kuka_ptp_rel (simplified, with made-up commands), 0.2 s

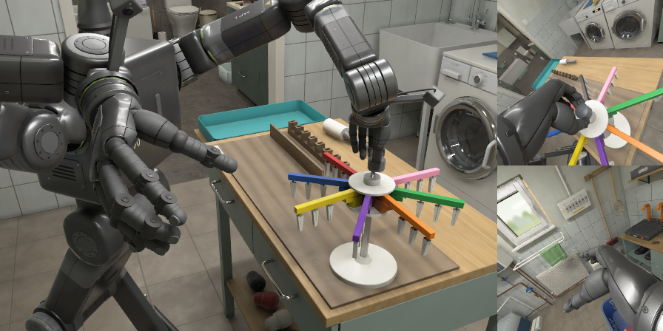R joints 5 124 17 137 -125 80 -11, 422 -379 506, 91 4 -42, 8 -99 8, 96, tips 15 -12 123, 21 106 124, 4 106 125, -13 107 122, -28 104 102. L joints 118 14 -123 82 103 -106 155, 492 175 283, 5 5 -100, 17 -98 -4, 27, tips 15 -25 124, 21 -67 126, 4 -67 125, -13 -60 121, -28 -63 109. Torso joints 378. Base. Camera 617 -690 724, -38 80 -47, 91 41 -3

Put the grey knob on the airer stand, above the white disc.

L: PTP_REL {A1 0.06, A2 0.32, A3 -0.05, A4 0.49, A5 -0.07, A6 0.10, A7 0.19}
L: GRIP(12.4)
